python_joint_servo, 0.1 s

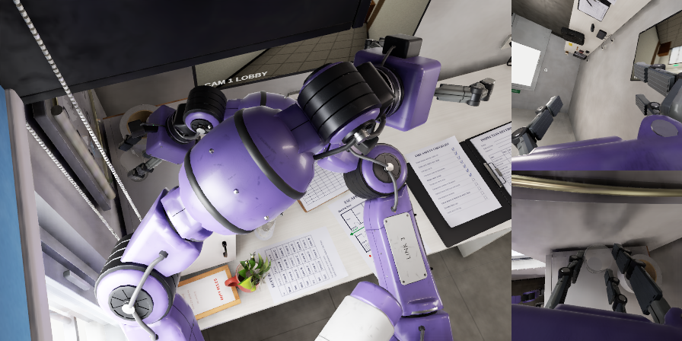R joints 126 36 -71 70 -68 64 -10, 639 217 541, 17 61 -77, 96 -28 -1, 47. L joints 155 43 -66 71 -57 61 -143, 449 -250 902, 28 -85 -45, 78 48 -41, 128. Torso joints 483. Camera 152 141 1409, 40 -17 -90, -31 -95 4
right.servo_j([2.191, 0.637, -1.241, 1.226, -1.186, 1.118, -0.181])
right.gripper.move(0.047)
left.servo_j([2.710, 0.758, -1.144, 1.239, -0.998, 1.058, -2.501])
left.gripper.move(0.128)
torso.move(0.483)

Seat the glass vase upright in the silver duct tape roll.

right.servo_j([2.184, 0.591, -1.244, 1.058, -1.194, 1.138, -0.249])
right.gripper.move(0.036)
left.servo_j([2.709, 0.758, -1.143, 1.239, -0.998, 1.057, -2.501])
